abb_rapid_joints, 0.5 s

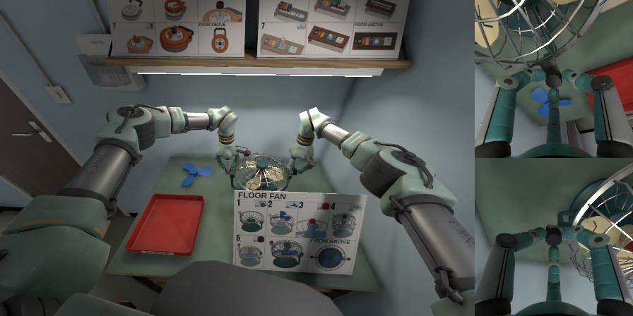R joints 85 11 -88 45 -128 106 104, 655 -121 1039, 0 0 -100, 22 97 0, 29, tips 0 -22 147, 20 11 147, -20 11 147. L joints 95 25 -108 73 -108 90 -143, 600 174 1039, 0 0 -100, -95 -30 0, 29, tips 0 22 147, 20 -12 146, -19 -11 147. Torso joints 498. Base. Head 13 41. Camera 111 19 1541, 74 17 -66, 22 -98 0
T_ROB_R: MoveAbsJ [85.3,10.6,-88.0,45.4,-127.8,106.0,104.2], vmax, fine, tool0;
T_ROB_R: g_MoveTo 28.7;
T_ROB_R: Set_thumb [0.0,-21.8,146.6];
T_ROB_R: Set_index [19.7,10.9,146.8];
T_ROB_R: Set_middle [-19.7,11.3,146.6];
T_ROB_L: MoveAbsJ [94.9,25.2,-108.3,72.8,-107.8,90.1,-143.5], vmax, fine, tool0;
T_ROB_L: g_MoveTo 29.1;
T_ROB_L: Set_thumb [0.0,22.3,146.6];
T_ROB_L: Set_index [19.8,-11.6,146.4];
T_ROB_L: Set_middle [-19.4,-11.2,146.6];
Set_torso [497.6];
Set_base [0.0,0.0,0.0];
Set_head [12.8,40.7];

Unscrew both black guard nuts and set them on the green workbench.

T_ROB_R: MoveAbsJ [85.5,10.7,-89.1,45.7,-126.6,105.2,96.3], vmax, fine, tool0;
T_ROB_R: g_MoveTo 4.9;
T_ROB_R: Set_thumb [0.0,3.6,133.2];
T_ROB_R: Set_index [-10.5,-6.3,126.7];
T_ROB_R: Set_middle [10.3,-6.3,126.8];
T_ROB_L: MoveAbsJ [94.5,25.3,-107.7,72.7,-108.3,90.5,-135.1], vmax, fine, tool0;
T_ROB_L: g_MoveTo 5.0;
T_ROB_L: Set_thumb [0.0,3.5,138.5];
T_ROB_L: Set_index [-2.2,1.0,135.0];
T_ROB_L: Set_middle [2.8,1.7,134.5];
Set_base [-0.2,0.0,0.0];
Set_head [12.7,40.7];
